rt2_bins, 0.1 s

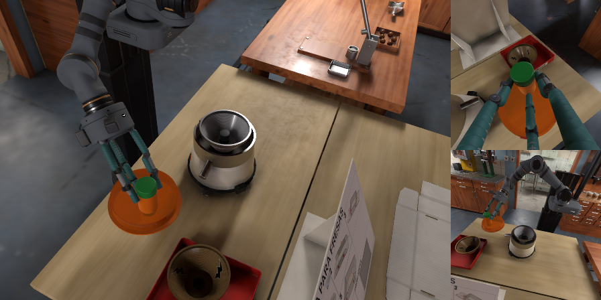R 415 -567 186, 66 -30 -69, -2 -92 38, 53. Camera 738 -919 835, -24 63 -74, 90 42 7

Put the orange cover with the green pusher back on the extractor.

0 132 141 141 129 129 138 166
